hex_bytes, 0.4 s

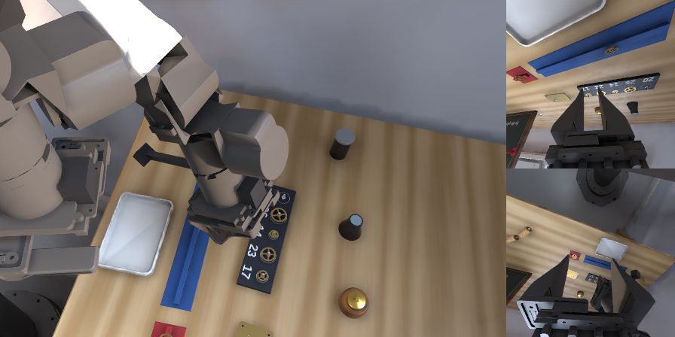R -191 410 180, 3 100 1, -8 -1 100, 75. L 8 578 274, 35 90 -27, 46 8 88, 26. Camera 633, 8 83 55, 100 -9 0

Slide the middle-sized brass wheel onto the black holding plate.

800800800800800800000A0994072C981A9A7EFA76
